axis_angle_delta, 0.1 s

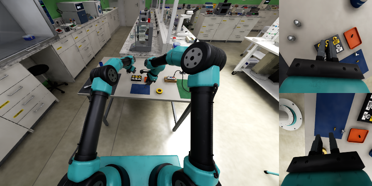R 680 -88 949, 3 35 -94, 97 22 12, 22. L 892 45 929, 46 -44 -77, -64 -77 6, 9. Camera 49 -1 1500, 68 -1 -74, -2 -100 0

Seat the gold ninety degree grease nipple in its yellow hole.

right position: 1.2 0.1 -0.4; rotation: -0.42 -0.18 0.89 19.2
left position: 1.3 0.3 -2.0; rotation: 0.57 -0.81 0.13 3.7; gripper: 0.0
